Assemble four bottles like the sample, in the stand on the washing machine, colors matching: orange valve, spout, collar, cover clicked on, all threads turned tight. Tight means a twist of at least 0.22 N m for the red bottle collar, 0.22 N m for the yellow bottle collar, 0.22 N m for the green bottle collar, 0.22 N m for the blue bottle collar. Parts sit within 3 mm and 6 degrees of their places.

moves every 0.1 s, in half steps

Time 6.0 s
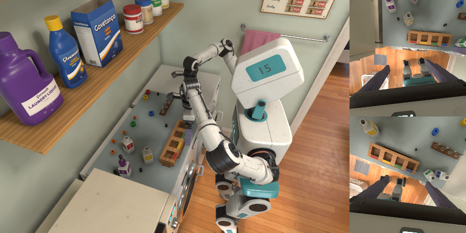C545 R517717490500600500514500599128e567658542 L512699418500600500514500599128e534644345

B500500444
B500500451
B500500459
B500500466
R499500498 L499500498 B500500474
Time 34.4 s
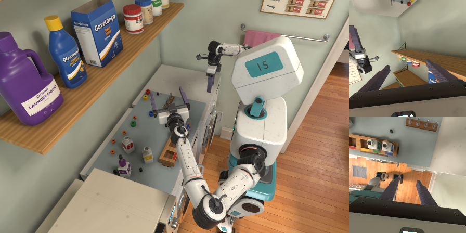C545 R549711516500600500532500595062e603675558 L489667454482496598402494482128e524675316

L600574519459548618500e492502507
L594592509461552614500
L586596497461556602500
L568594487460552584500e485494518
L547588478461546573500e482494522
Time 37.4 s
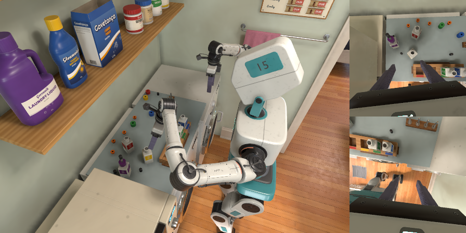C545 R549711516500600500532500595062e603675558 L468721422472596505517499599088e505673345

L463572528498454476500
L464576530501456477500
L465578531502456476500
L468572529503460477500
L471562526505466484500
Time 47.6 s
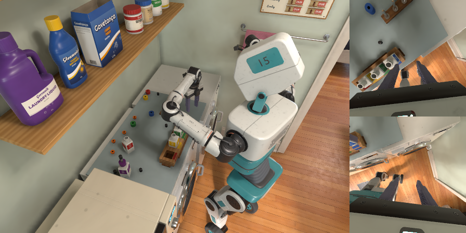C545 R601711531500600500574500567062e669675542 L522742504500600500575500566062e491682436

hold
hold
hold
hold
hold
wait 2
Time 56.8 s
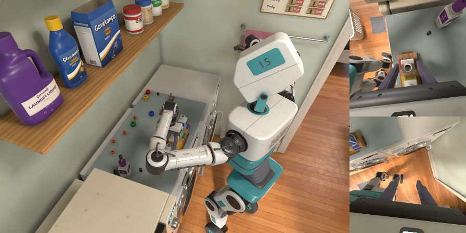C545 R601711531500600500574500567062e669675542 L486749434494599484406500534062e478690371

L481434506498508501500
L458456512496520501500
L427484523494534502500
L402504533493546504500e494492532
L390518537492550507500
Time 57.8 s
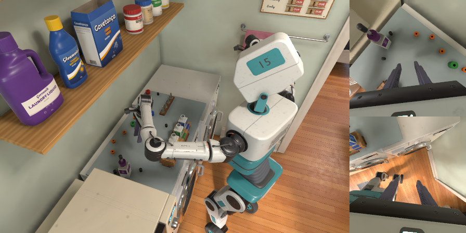C545 R601711531500600500574500567062e669675542 L441750449475596486453501588046e476689386

L391542539498550511500
L391542541498552511500e498512532
L391544541499550511500
L393544540502550512500
L403542537502546512500
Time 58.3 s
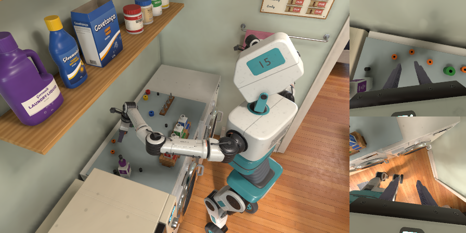C545 R601711531500600500574500567062e669675542 L409763461462593501503500600046e475694397

L414538533501540510500
L436530528503532508500
L458520519502520506500
L477510508502510506500
L491504503
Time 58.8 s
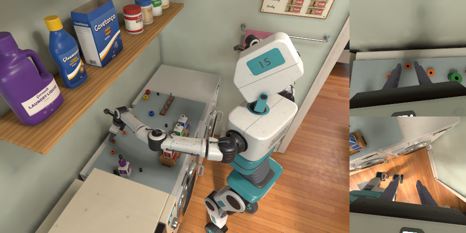C545 R601711531500600500574500567062e669675542 L396769467459591510524500597046e476700406

hold
L500500500500500500500
hold
L500502500
L498512501
L497526499
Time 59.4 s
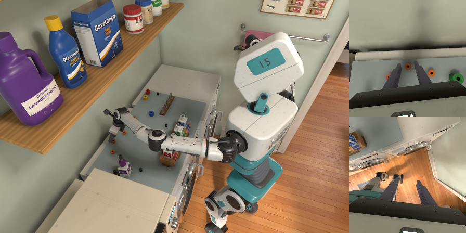C545 R601711531500600500574500567062e669675542 L396771466459591510524500597046e476701407

L499532498
L500530500
L500524500
L500518500
L500512500
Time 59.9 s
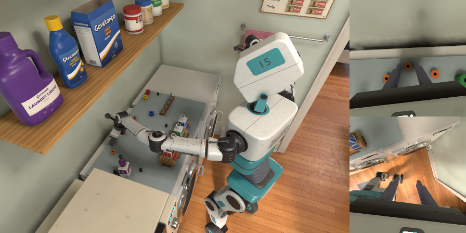C545 R601711531500600500574500567062e669675542 L396778466459591510524500597046e476704408

hold
hold
L500498500500500500460
L500500500500500500460
L500500500500500500460
L500500500500500500460
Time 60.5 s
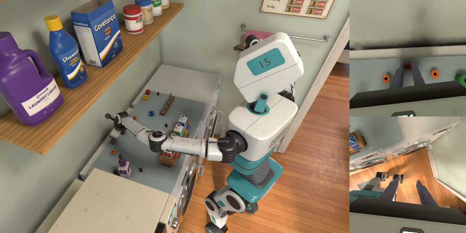C545 R601711531500600500574500567062e669675542 L396778466459591510524500597024e477704408

L500500500500500500490
L500500500500500500490
L500500500500500500490
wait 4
L508478499500504500500
L522456501500508500500
L547446503500514500500
L574444507500522500500
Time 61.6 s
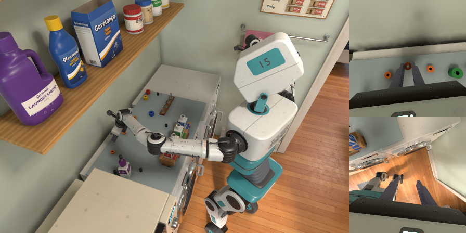C545 R601711531500600500574500567062e669675542 L401770467459590513530500595024e475700400

L594446508499530498500
L605448511499534498500
L611450511499536498500
L613454510499536498500
L613458510499536496500
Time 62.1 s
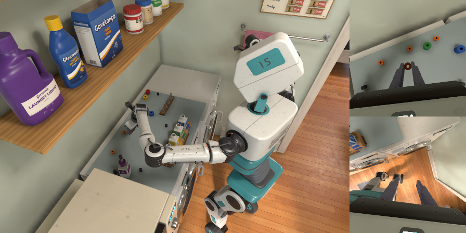C545 R601711531500600500574500567062e669675542 L427757469464590523555501583024e476693381

L615460510499536496500e507484466
L618462511499538498500e507482472
L620466510499538498500
L620468510499538498500
L618470511499538498500
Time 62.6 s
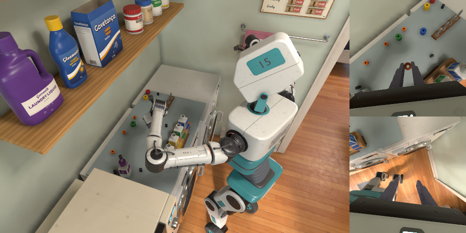C545 R601711531500600500574500567062e669675542 L462745472475590535583501556024e477690373

L620476512499538498500
L622480511499540498500
L615488510499536498500
L602498508499532498500e497490516
L576508506499526498500e498490513
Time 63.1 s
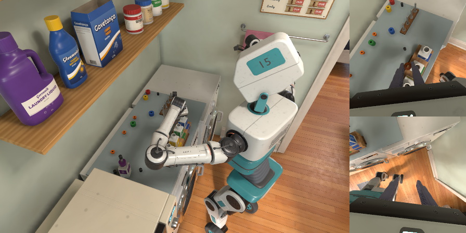C545 R601711531500600500574500567062e669675542 L491741474487591540596501528024e477688376

L548514505499516498500
L526510502501508497500
hold
hold
hold
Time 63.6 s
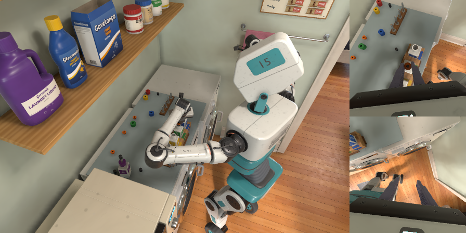C545 R601711531500600500574500567062e669675542 L501743474493590542598500518024e477687377

L498512501
L496522501
L496522501
L500518500
hold
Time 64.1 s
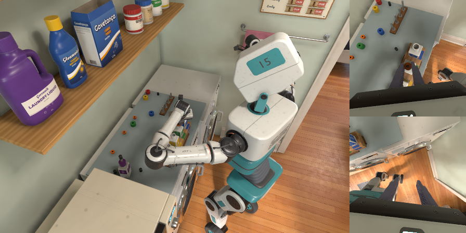C545 R602711531500600500574500567062e669675542 L500746474492590543598500518024e477689376

hold
L499512498
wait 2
L499508498
L499502498497500499512
hold
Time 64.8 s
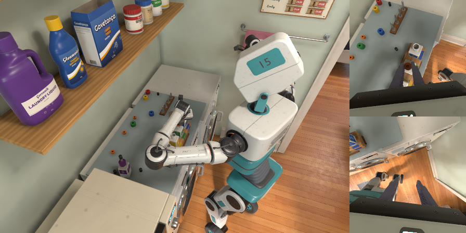C545 R602711531500600500574500567062e669675542 L500746474493590542598500518024e477689376

L500502500498500501500
hold
L500498500
L500488500
L500480500
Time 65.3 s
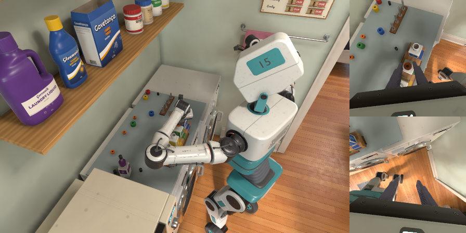C545 R601711531500600500574500567062e669675542 L500745474492591542598500518036e477689377

L500482500
L500484500500500500471
L500490500493500498500
L500496500486500496500
L500498500478500497500
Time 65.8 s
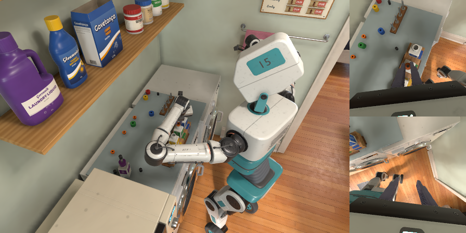C545 R601711531500600500574500567062e669675542 L500742474494593537598499518006e477686380

L500498500471500495500
L500500500468500494500
L499504498468500494500
L501506497473500496500
L501506497478500497500
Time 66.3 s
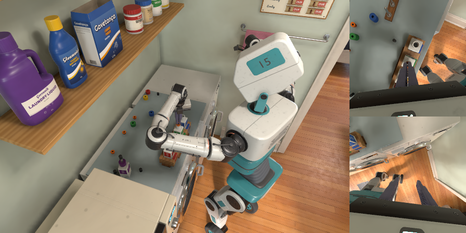C545 R601711531500600500574500567062e669675542 L500742474498599512598500518004e477682397

L499506498482500498500e505490534
L500506500489500498500
L500510500
L500518500
L500520500
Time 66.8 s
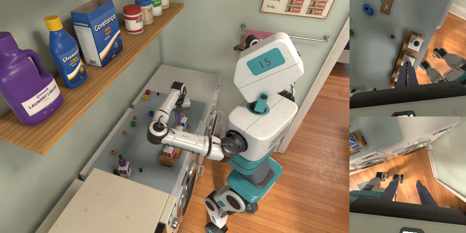C545 R601711531500600500574500567062e669675542 L500744474500600500598500518004e477681402

L500524500
L499530498
L499536498
L499542498
L497542499497500499500
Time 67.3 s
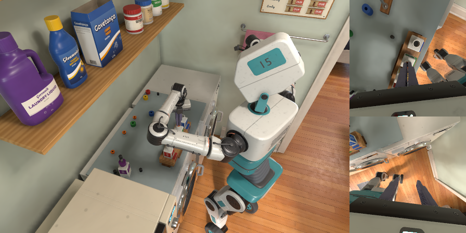C545 R602711531500600500574500567062e669675542 L501746474499600501598500518004e477682402

L497542499
hold
hold
L497518499
L495496497499498498540
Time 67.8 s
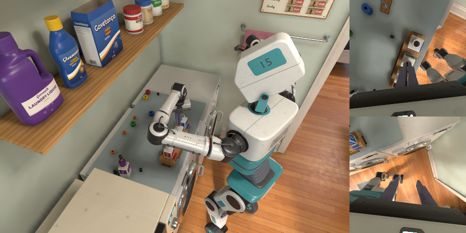C545 R602711531500600500574500567062e669675542 L501746474500600500598500518004e477682402

L485476501502496499540
L472462503505492503540e502482489
L442474509510482503540e501486477
L412498513512472504532
L393518515515468506500
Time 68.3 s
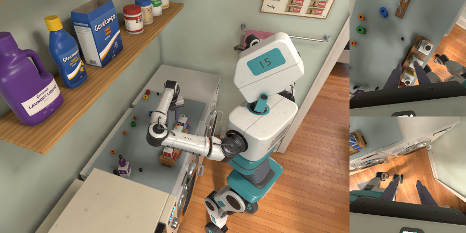C545 R602711531500600500574500567062e669675542 L488741476498600506595500531044e477681398

L389528515515466506500
L387534515515466508500
L387538515514466510500
L387542515514466510500
L389542515514466510500
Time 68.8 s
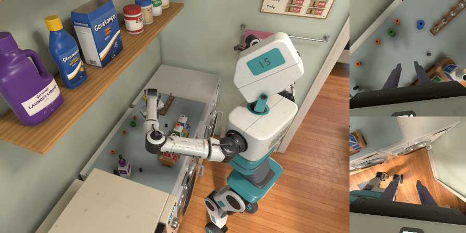C545 R601711531500600500574500567062e669675542 L459750479489598516582500557046e476688394

L389542515513466513500
L389542515511468513500
L389544514511468513500
L391544514510468516500e503518535
L400540511509470514500
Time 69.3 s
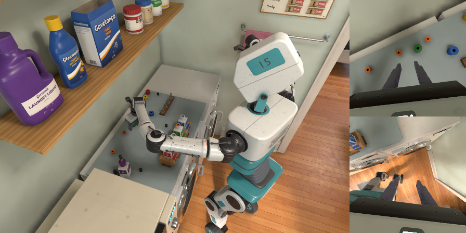C545 R601711531500600500574500567062e669675542 L425763483472594520557500582046e475694401

L415532510508474512500
L437524509505480509500
L460516507503488508500
L481506506
L494502502501498502500
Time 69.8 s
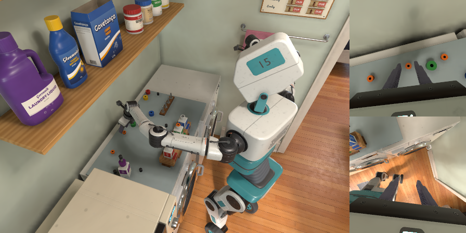C545 R601711531500600500574500567062e669675542 L410769485462591518544500590046e477698410

hold
L501500502
L501502502
L501514502
L500528500
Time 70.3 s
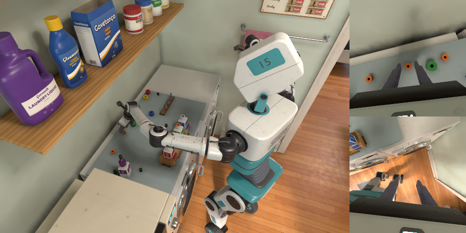C545 R601711531500600500574500567062e669675542 L410771485462591518543500590046e477699411

L500532500
L500530500
L500524500
L500518500
hold
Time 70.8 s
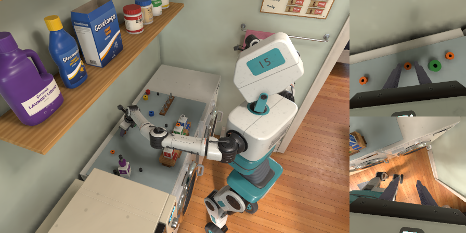C545 R601711531500600500574500567062e669675542 L410777485462591518543500590046e477702412

L501502502
L501500502501500502460
L500500500500500500460
L500500500500500500460
hold
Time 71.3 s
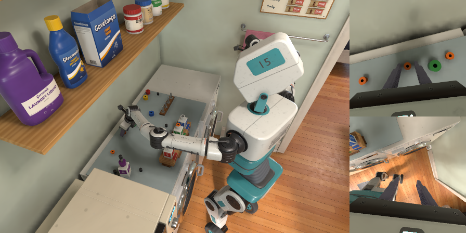C545 R601711531500600500574500567062e669675542 L410778485462591518543500590040e477703412

L500500500
L500498500500500500471
hold
L500500500
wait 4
L504478501500502500500
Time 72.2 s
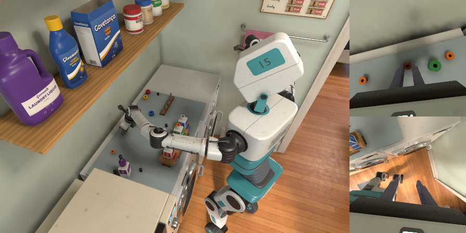C545 R601711531500600500574500567062e669675542 L410778485461590518543500590023e477702412

L513454502500504500500
L539438502500512500500
L568432507499520498500
L589438508499524498500
L601446510499528498500
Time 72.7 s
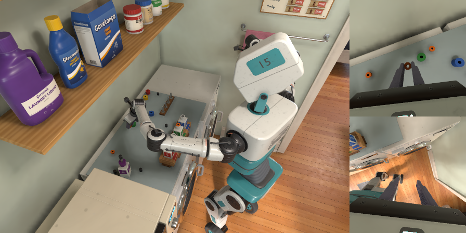C545 R601711531500600500574500567062e669675542 L424762487464590524555500583023e475694401

L605454511499530498500
L609458510499530498500
L611462511499530498500e502478474
L611466511499532498500e502478482
L613470510499532498500e502482489
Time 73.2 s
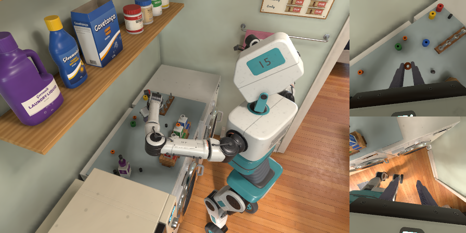C545 R601711531500600500574500567062e669675542 L454750489472590533577500564023e475688392

L615472510499532498500
L616472511499532498500
L616476511499532498500
L616480511499532498500
L613482510499532498500
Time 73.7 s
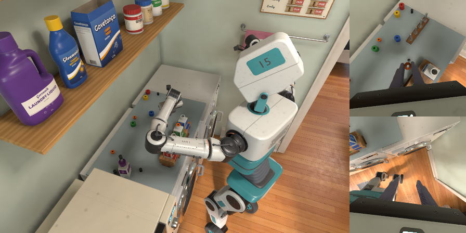C545 R601711531500600500574500567062e669675542 L486743492484590539593500538023e476684393

L603488510499528498500e504484524
L589496508499524498500e505486526
L563504506500518500500e503494520
L537510502500512500500
L517508501
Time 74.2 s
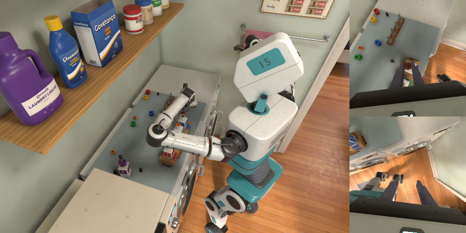C545 R602711531500600500574500567062e669675542 L507742493492591542598501519023e477682399

hold
L500500500
hold
L498502501
L498512501
L498522501
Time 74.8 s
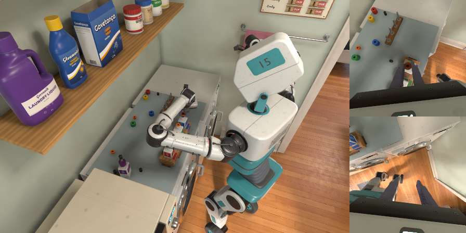C545 R601711531500600500574500567062e669675542 L507744493492591541598500518023e477682399

L498522501
L500518500
L499512498
hold
hold
L499508498
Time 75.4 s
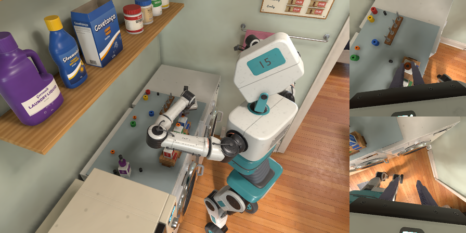C545 R602711531500600500574500567062e669675542 L507746494492590543598500518023e477684399

L499502498497500499513
hold
hold
hold
L501498502
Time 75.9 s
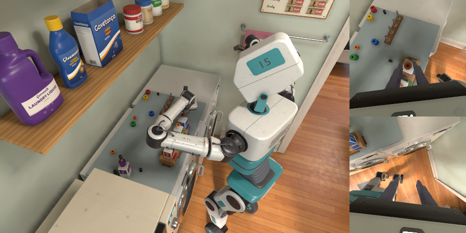C545 R601711531500600500574500567062e669675542 L507747493492591542598500518036e477684399

L500490500
L500480500
L500480500
L500484500497500499471
L498492501493500498500
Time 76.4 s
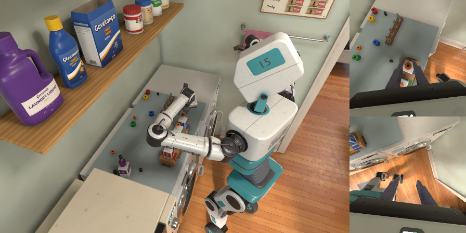C545 R601711531500600500574500567062e669675542 L507742493493591540598500518036e477682399

L500496500487500498500
L500498500480500496500
L500498500473500494500
L499500498468500494500
L499502498468500494500
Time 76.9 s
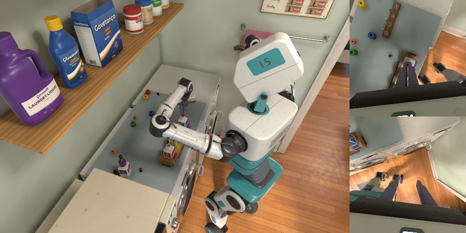C545 R601711531500600500574500567062e669675542 L507742493497598518598500518005e480679410

L501506497471500495500
L501508497476500498500
L499506498484500497500
L500504500490500497500
L500510500494500500500e506496511
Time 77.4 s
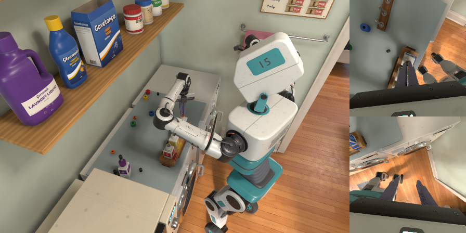C545 R601711531500600500574500567062e669675542 L507743493501600501598499518005e483679421

L500518500
L500518500
L500526500
L498532501
L499538498
